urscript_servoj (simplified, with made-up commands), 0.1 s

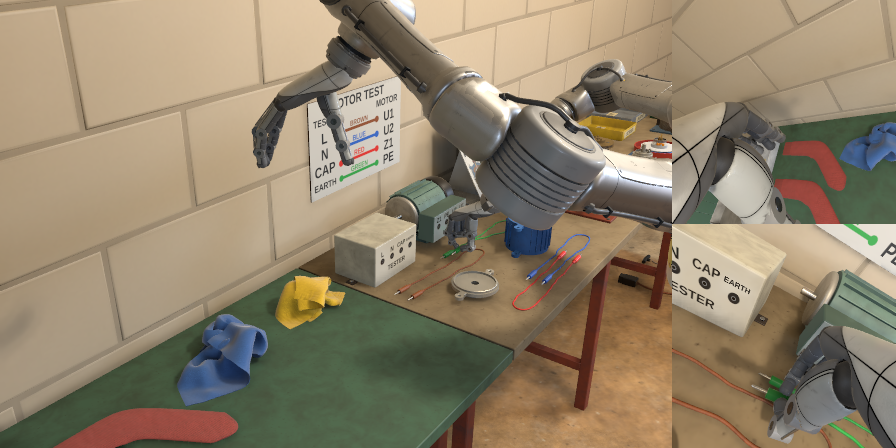R joints 72 63 -97 98 -139 45 -85, 639 -279 32, 3 12 -99, 97 -24 0, 0, tips 18 42 122, 19 62 123, 7 48 68, -11 46 60. L joints 93 89 -61 87 -100 91 -135, 612 452 512, 0 0 -100, -89 -46 0, 104, tips 9 10 133, 25 -112 135, 6 -113 135, -11 -113 131. Torso joints 815. Camera 64 1250 833, 48 -77 -41, -85 -52 -2
right: servoj([1.2643, 1.0998, -1.6857, 1.7087, -2.4290, 0.7845, -1.4758])
right: rq_move(255)
right: set_thumb([0.018, 0.042, 0.122])
right: set_index([0.019, 0.062, 0.123])
right: set_middle([0.007, 0.048, 0.068])
right: set_ring([-0.011, 0.046, 0.060])
left: servoj([1.6183, 1.5607, -1.0560, 1.5226, -1.7534, 1.5841, -2.3623])
left: rq_move(0)
left: set_thumb([0.009, 0.010, 0.133])
left: set_index([0.025, -0.112, 0.135])
left: set_middle([0.006, -0.113, 0.135])
left: set_ring([-0.011, -0.113, 0.131])
set_torso([0.815])

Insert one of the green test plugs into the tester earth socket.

right: servoj([1.3181, 1.1005, -1.6448, 1.7668, -2.3696, 0.9530, -1.3914])
right: set_thumb([0.022, 0.074, 0.103])
right: set_index([0.026, 0.031, 0.101])
left: servoj([1.6176, 1.5608, -1.0562, 1.5220, -1.7534, 1.5831, -2.3627])
